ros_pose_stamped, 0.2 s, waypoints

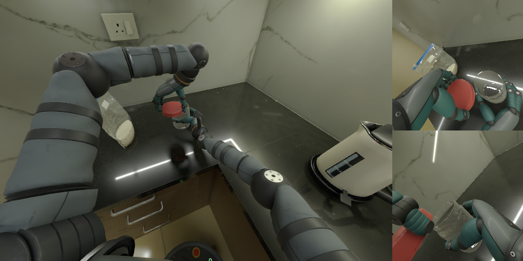R 572 296 904, 15 97 -19, 99 -15 0, 81, tips 16 0 125, 21 96 125, 4 96 125, -13 96 121, -28 94 107. L 496 282 1001, 1 0 -100, 11 -99 0, 78, tips 15 -1 124, 21 -94 126, 4 -95 125, -12 -90 121, -27 -91 109. Camera 131 34 1304, 65 27 -71, 38 -93 0
right_pose: {position: {x: 0.5719, y: 0.2962, z: 0.9041}, orientation: {x: -0.587, y: -0.503, z: -0.483, w: 0.413}}
right_gripper: {position: 0.0815}
right_thumb: {thumb_x: 0.0156, thumb_y: -0.0005, thumb_z: 0.1248}
right_index: {index_x: 0.0207, index_y: 0.0959, index_z: 0.1254}
right_middle: {middle_x: 0.0035, middle_y: 0.0961, middle_z: 0.1253}
right_ring: {ring_x: -0.0130, ring_y: 0.0956, ring_z: 0.1213}
right_little: {little_x: -0.0280, little_y: 0.0938, little_z: 0.1075}
left_pose: {position: {x: 0.4956, y: 0.2823, z: 1.0008}, orientation: {x: 0.999, y: 0.053, z: 0.003, w: 0.002}}
left_gripper: {position: 0.0782}
left_thumb: {thumb_x: 0.0150, thumb_y: -0.0011, thumb_z: 0.1244}
left_index: {index_x: 0.0211, index_y: -0.0937, index_z: 0.1257}
left_middle: {middle_x: 0.0039, middle_y: -0.0948, middle_z: 0.1252}
left_ring: {ring_x: -0.0124, ring_y: -0.0896, ring_z: 0.1214}
left_little: {little_x: -0.0273, little_y: -0.0910, little_z: 0.1086}

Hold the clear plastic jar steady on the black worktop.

right_pose: {position: {x: 0.5565, y: 0.2945, z: 0.9125}, orientation: {x: -0.586, y: -0.504, z: -0.482, w: 0.413}}
right_gripper: {position: 0.0666}
right_thumb: {thumb_x: 0.0158, thumb_y: 0.0318, thumb_z: 0.1236}
right_index: {index_x: 0.0201, index_y: 0.0778, index_z: 0.1266}
right_middle: {middle_x: 0.0038, middle_y: 0.0869, middle_z: 0.1253}
right_ring: {ring_x: -0.0127, ring_y: 0.0898, ring_z: 0.1216}
right_little: {little_x: -0.0279, little_y: 0.0933, little_z: 0.1080}
left_pose: {position: {x: 0.4955, y: 0.2822, z: 1.0009}, orientation: {x: 0.999, y: 0.053, z: 0.003, w: 0.002}}
left_gripper: {position: 0.0635}
left_thumb: {thumb_x: 0.0162, thumb_y: -0.0339, thumb_z: 0.1216}
left_index: {index_x: 0.0201, index_y: -0.0747, index_z: 0.1263}
left_middle: {middle_x: 0.0047, middle_y: -0.0832, middle_z: 0.1243}
left_ring: {ring_x: -0.0123, ring_y: -0.0859, ring_z: 0.1215}
left_little: {little_x: -0.0272, little_y: -0.0919, little_z: 0.1085}
